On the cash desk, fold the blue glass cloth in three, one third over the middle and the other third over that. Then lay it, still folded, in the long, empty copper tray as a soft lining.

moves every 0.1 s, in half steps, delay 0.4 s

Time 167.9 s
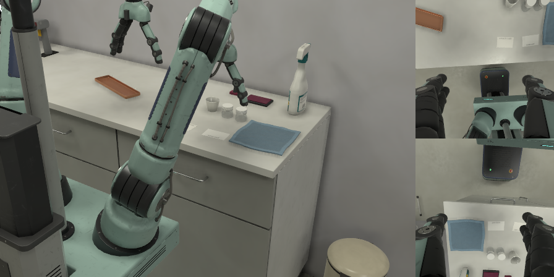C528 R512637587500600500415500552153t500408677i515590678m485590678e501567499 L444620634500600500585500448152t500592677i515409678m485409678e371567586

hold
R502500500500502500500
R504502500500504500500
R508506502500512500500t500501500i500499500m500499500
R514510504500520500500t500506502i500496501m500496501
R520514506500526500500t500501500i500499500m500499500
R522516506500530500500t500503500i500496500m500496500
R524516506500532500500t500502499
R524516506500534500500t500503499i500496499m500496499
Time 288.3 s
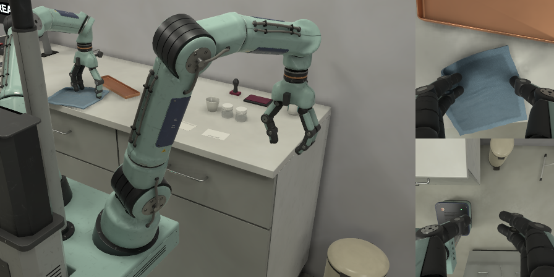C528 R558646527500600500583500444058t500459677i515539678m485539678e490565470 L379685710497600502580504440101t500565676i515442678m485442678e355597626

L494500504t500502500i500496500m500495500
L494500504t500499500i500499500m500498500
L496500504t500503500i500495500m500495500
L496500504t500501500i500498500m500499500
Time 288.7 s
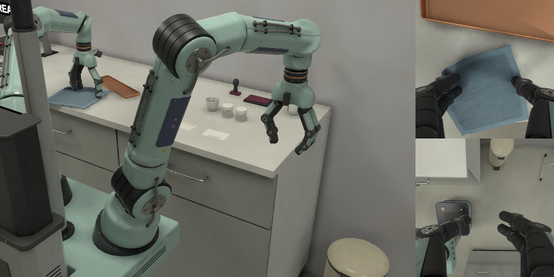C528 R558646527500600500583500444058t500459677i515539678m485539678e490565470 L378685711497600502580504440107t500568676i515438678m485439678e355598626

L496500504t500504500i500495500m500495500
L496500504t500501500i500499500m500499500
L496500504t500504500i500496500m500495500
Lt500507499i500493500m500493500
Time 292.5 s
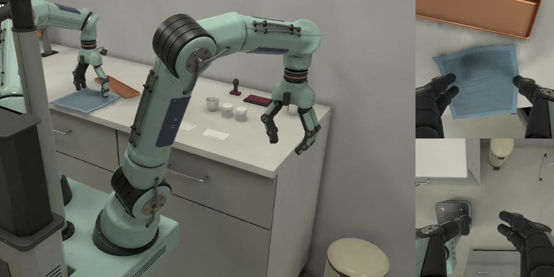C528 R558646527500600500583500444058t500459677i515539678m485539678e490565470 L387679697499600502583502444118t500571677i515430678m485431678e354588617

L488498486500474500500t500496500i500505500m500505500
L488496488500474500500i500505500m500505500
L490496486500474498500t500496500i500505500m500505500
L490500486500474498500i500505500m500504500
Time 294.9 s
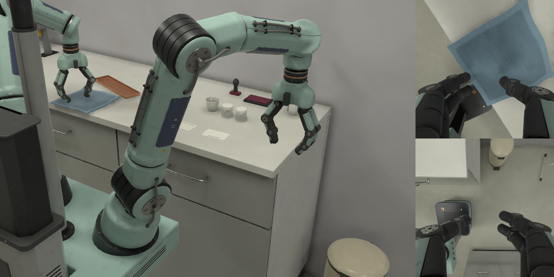C528 R558646526500600500583500444058t500459677i515539678m485539678e490565470 L374678680500600500583500556058t500542677i515461678m485462678e348576601

L490502486500474500500t500494500i500505500m500505500
L490502488500474500500t500495500i500505500m500504500
L490502488500478500500t500495500i500504500m500504500
L492502492500484500500t500496499i500503499m500503499
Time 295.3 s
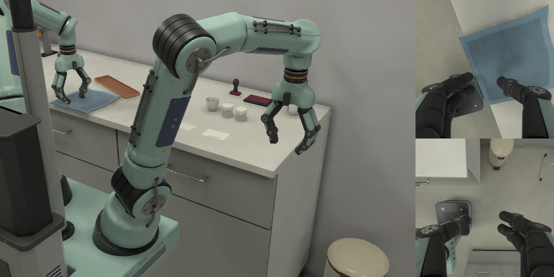C528 R558646526500600500583500444058t500459677i515539678m485539678e490565470 L373678677500600501572500569048t500537677i515466678m485467678e347575599

L496500494500488500500t500499500i500501500m500501500
Lt500499500
L500500500
hold
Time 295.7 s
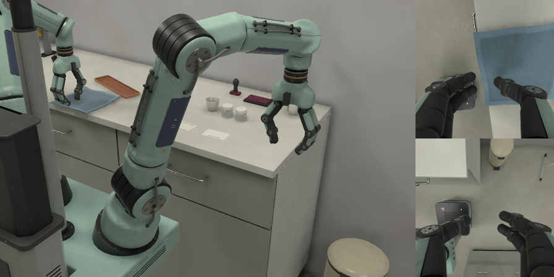C528 R558646527500600500583500444058t500459677i515539678m485539678e490565470 L370679674500600501556500583035t500530677i515473678m485473678e347574596

hold
L496504500e492504504
L494512500
L492522502498498498500
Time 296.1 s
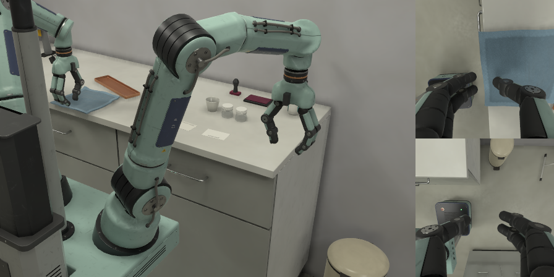C528 R558646527500600500583500444058t500459677i515539678m485539678e490565470 L370679674500600501552500585032t500528677i515473678m485473678e346573595

L496528502
L496526500502500498500
L496520496508500496500
L494514492520500488500
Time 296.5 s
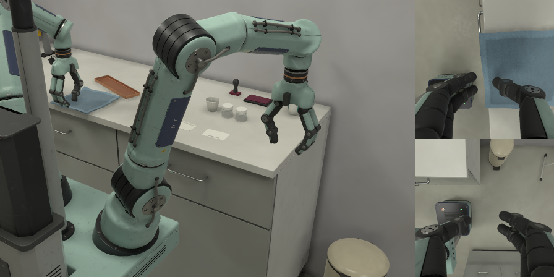C528 R558646526500600500583500444058t500459677i515539678m485539678e490565470 L369680674499600501552500585032t500528677i515474678m485473678e345574596

L490512486530500480500
L490512482534500478500
L492512484532500480500t500499500
L494510488530500480500
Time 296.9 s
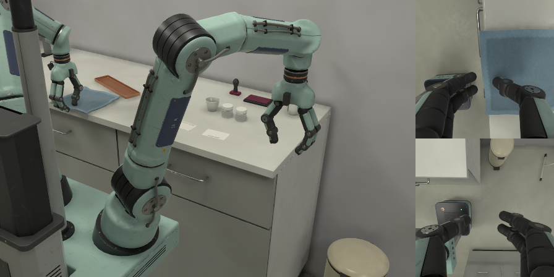C528 R558646527500600500583500444058t500459677i515539678m485539678e490565470 L368686674503600504552495586032t500528677i515474678m485473678e345575597

L492508490526500482500
L494506492520500488500
L498504496512500492500t500499500
L500502498508500494500
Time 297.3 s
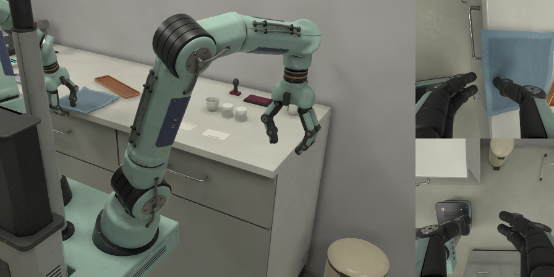C528 R558646527500600500583500444058t500459677i515539678m485539678e491565470 L367688671517595527549468581032t500528677i515474678m485474678e339570584

L498502498508500496500t500499500
L500502498508500494500
L500502498508500494500
L498502498508500496500
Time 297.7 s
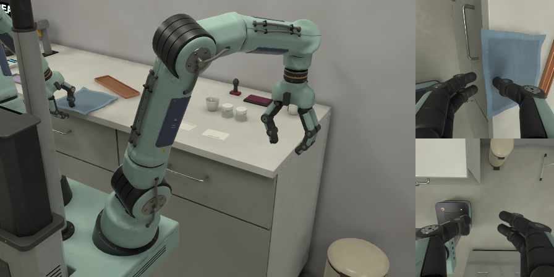C528 R558646526500600500583500444058t500459677i515539678m485539678e490565470 L367689670524589539546454576032t500528677i515474678m485474678e337568578

L498502498508500496500
L500502496506500494500
L500502498506500494500
L496502498508500496500t500499500
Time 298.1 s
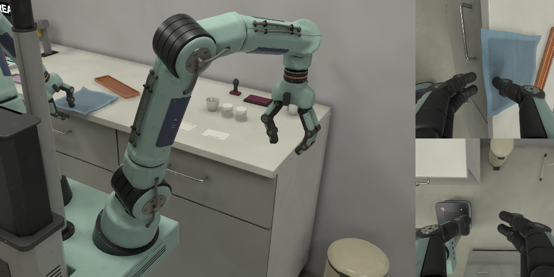C528 R558646527500600500583500444058t500459677i515539678m485539678e490565470 L366689670527585545544448573031t500527677i515474678m485474678e337568576

L496504496508500496500i500501500m500501500
L500502496508500494500
L500500498510500494500
L498498502508500496500t500497500i500503500m500503500
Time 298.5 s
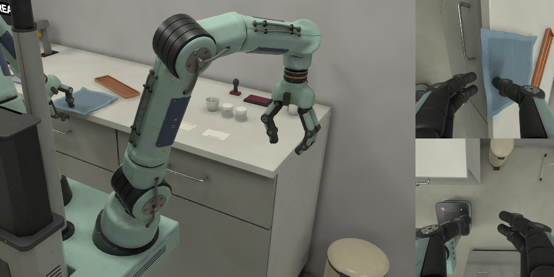C528 R558646527500600500583500444058t500459677i515539678m485539678e490565470 L366690670530582549542443570031t500527677i515474678m485474678e336568576

L498494504t500497499
L502494506502500500500t500491497i500506498m500506498
L504494506t500498500i500502500m500502500
L502496504t500497501i500504500m500504500
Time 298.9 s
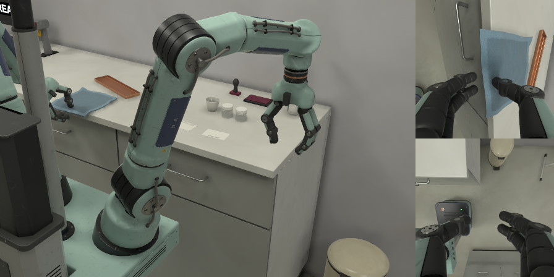C528 R558646527500600500583500444058t500459677i515539678m485539678e490565470 L366690669533577554540437567030t500526677i515474678m485474678e336568575

L502494504t500499502
L502494504t500496500i500504500m500504500
L504496504t500496500i500504500m500504500
L504496504t500495500i500504500m500504500
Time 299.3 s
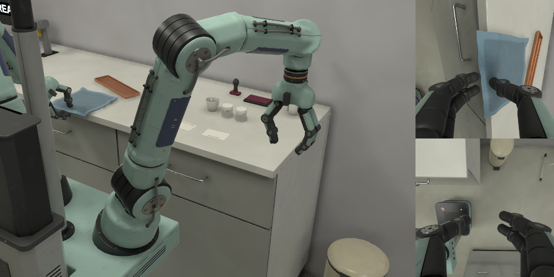C528 R558646527500600500583500444058t500459677i515539678m485539678e490565470 L366689670533577555540436566020t500521675i515479677m485479677e336568575

L502496504t500495500i500504500m500504500
L502494504t500495500i500504500m500504500
Lt500495500i500504500m500504500
L502496502t500495500i500504500m500504500
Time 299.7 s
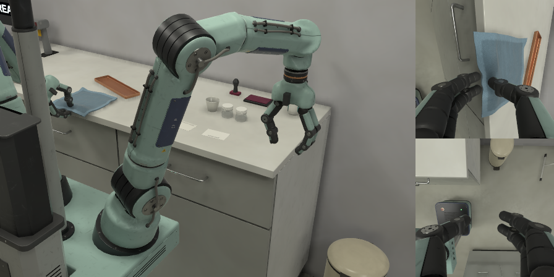C528 R558646527500600500583500444058t500459677i515539678m485539678e490565470 L367688671533577555540436566013t500518676i515483678m485482678e336568575

Lt500495500i500504500m500504500
Lt500495500i500504500m500505500
Lt500495500i500505500
Li500505500m500505500
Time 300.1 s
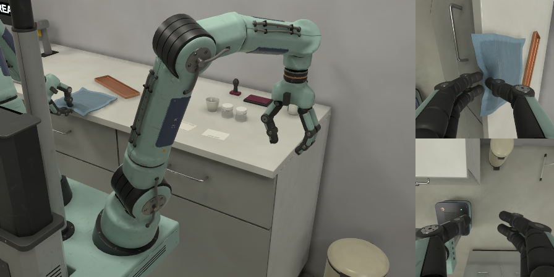C528 R558646527500600500583500444058t500459677i515539678m485539678e490565470 L367687672533577555540436566002t500512677i515487678m485487678e336568574

Li500505500m500505500
Li500506499m500506499
Lt500493497i500505498m500505498
Lt500485493i500510495m500510495
L498502498502500498500t500487494i500508496m500509496
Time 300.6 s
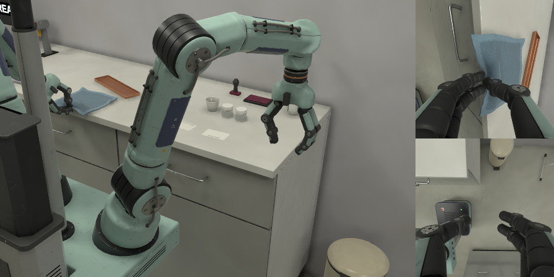C528 R558646527500600500583500444058t500459677i515539678m485539678e490565470 L367687672533577555540436566000t500507678i515491679m485491679e336568574

L498504496504500496500t500496497i500502498m500502498
L496504496504500496500t500504500i500499500m500498500
L496504498504500498500t500510501i500494501m500494501
L498504498504500498500t500506501i500497501m500497501
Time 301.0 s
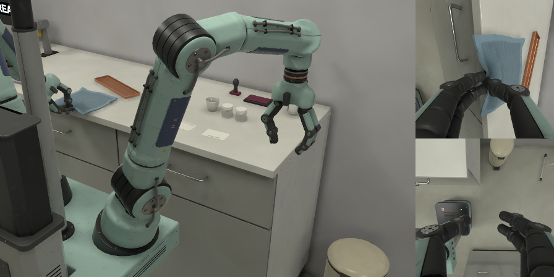C528 R558646527500600500583500444058t500459677i515539678m485539678e490565470 L367687672533577555540436566000t500505677i515494678m485494678e336568574

L498504496504500498500t500507501i500494501m500495501
L498504496506500496500t500502500i500498500m500498500
L498502498t500505500i500495500m500495500
L498502498504500498500t500502500i500498500m500497500
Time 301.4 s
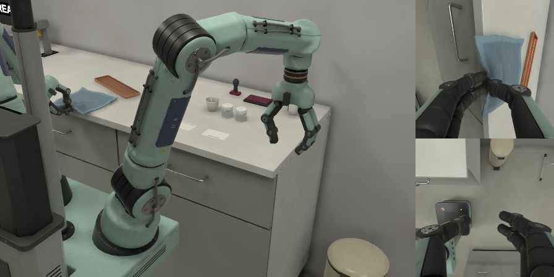C528 R558646527500600500583500444058t500459677i515539678m485539678e490565470 L367687671535574557538433564000t500509676i515492678m485492678e336568574

L498502498504500498500t500505500i500495500m500495500
L498504496504500496500t500502500i500498500m500498500
L498504498504500496500t500505500i500495500m500495500
L498504498506500498500t500502500i500498500m500498500
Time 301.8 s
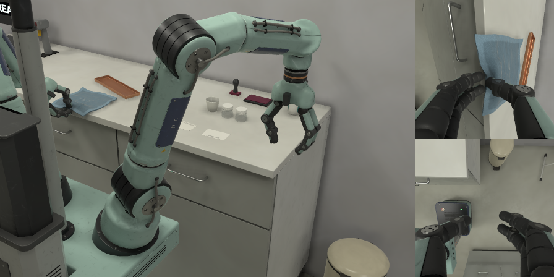C528 R558646527500600500583500444058t500459677i515539678m485539678e490565470 L366688670536571560537430561003t500514677i515488678m485488678e336568575

L498502498506500498500t500505500i500495500m500495500
L498502498t500502500i500498500m500498500
L498502498502500498500t500505500i500495500m500495500
Lt500507500i500493500m500493500
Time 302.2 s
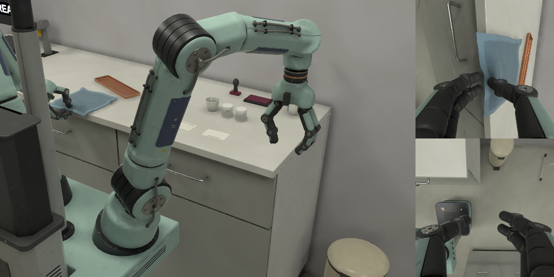C528 R558646527500600500583500444058t500459677i515539678m485539678e490565470 L366689670538569562535427559011t500518677i515484678m485484678e335568576

Lt500510500i500490500m500490500
hold
hold
hold
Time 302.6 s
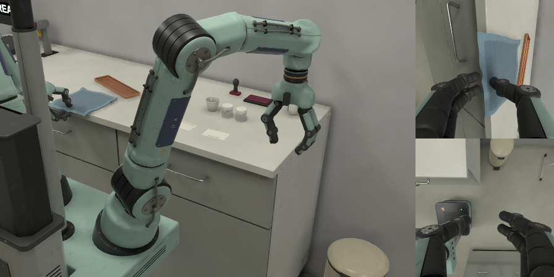C528 R558646527500600500583500444058t500459677i515539678m485539678e490565470 L366689670539566564534425557019t500522677i515480678m485480678e335569576

L502502502502500498500t500501500i500498500m500498500
L504504506504500498500t500501500
L508506510506500498500t500502500i500497500m500497500
L510506514506500496500i500499500m500499500
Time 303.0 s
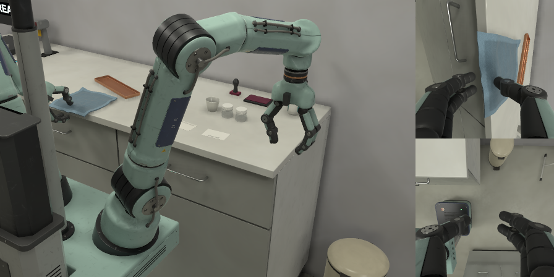C528 R558646527500600500583500444058t500459677i515539678m485539678e490565470 L366689670539566564534425557037t500531677i515471678m485471678e335569577

L512502516t500501500
L510500518t500498500i500502500m500502500
L506496512t500496499i500503499m500503499
L502496504t500499500i500502500m500502500
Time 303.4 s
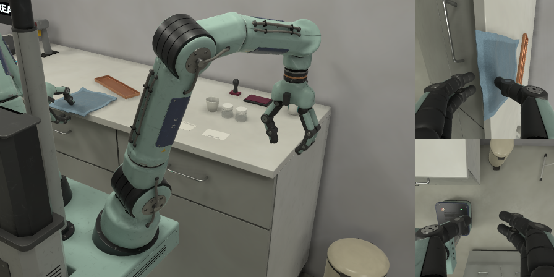C528 R558646527500600500583500444058t500459677i515539678m485539678e490565470 L367690671540564566533423555040t500532677i515469678m485469678e335570579

L500494498500500502500t500497500i500504500m500504500
L498494498498500502500t500495499i500504499m500504499
L498494498496500502500t500499500i500501500m500501500
L498496498496500502500t500497500i500503500m500503500
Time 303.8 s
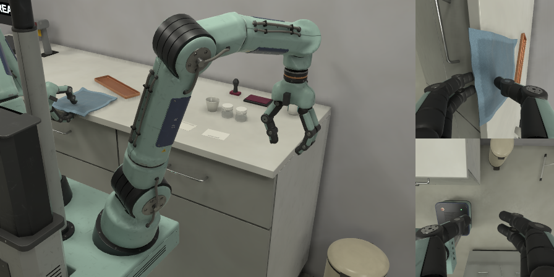C528 R558646527500600500583500444058t500459677i515539678m485539678e490565470 L369690674541563566532422554037t500530676i515471678m485471678e335571582

L500498498494500504500t500497501i500504501m500503501
L500498498490500506500m500504500
L500498498490500506500t500496500i500505500m500505500
L500498498490500506500t500495500i500506500m500505500
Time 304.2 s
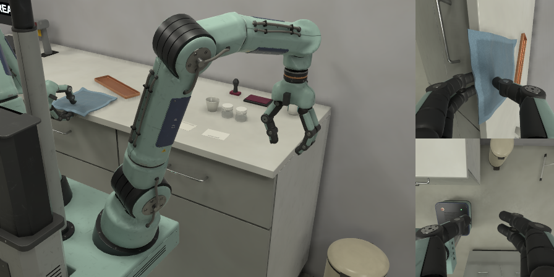C528 R558646527500600500583500444058t500459677i515539678m485539678e490565470 L368689674540565565533424555031t500527676i515474678m485474678e335570580

L500498498490500506500t500495500i500506500m500505500
L498496500492500506500t500495500i500506500m500505500
L498496498492500506500t500495500i500506500m500505500
L498494496494500504500t500495500i500506500m500505500
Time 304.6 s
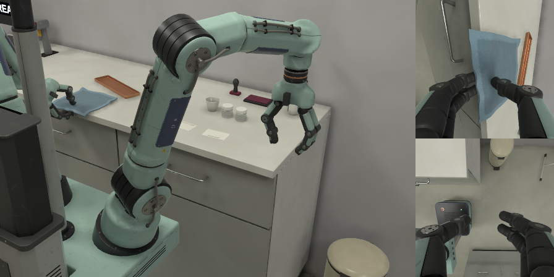C528 R558646527500600500583500444058t500459677i515539678m485539678e490565470 L368689673537570561536428560023t500524677i515478678m485478678e336569578

L498492496496500502500t500495500i500506500m500505500
L498494496496500502500t500495500i500506500m500505500
L498496498t500495500i500506500m500505500
L500498498t500495500i500506500m500505500
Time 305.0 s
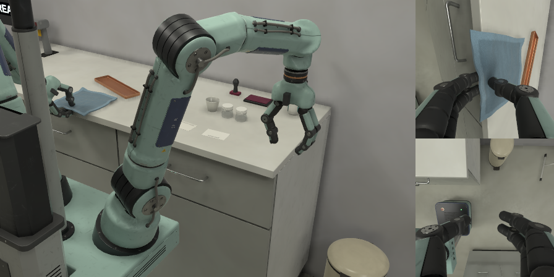C528 R558646527500600500583500444058t500459677i515539678m485539678e490565470 L368688673534575557539434564010t500517677i515485679m485484678e336568576

Lt500495500i500506499m500505500
Lt500494500m500506500
L500500500t500498499m500506499
Lt500494497i500507497m500504498
